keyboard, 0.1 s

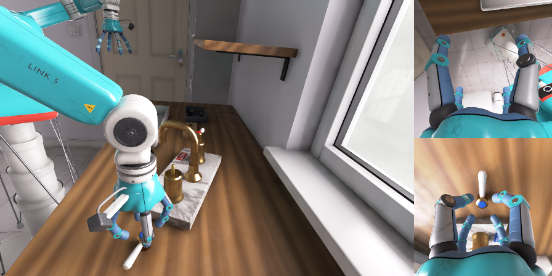R -94 328 265, 1 100 -1, -48 1 88, 47, tips 0 -30 123, 30 0 123, 0 30 123, -31 0 123. L -426 80 1017, 0 100 0, 67 0 -74, 126, tips 0 73 123, 73 0 123, 0 -73 123, -73 0 123. Base. Camera 379, 4 44 90, 100 -9 0

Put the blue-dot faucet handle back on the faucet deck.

R> f9 x1 thumb 0 2 0 index -2 0 0 middle 0 -2 0 ring 2 0 0
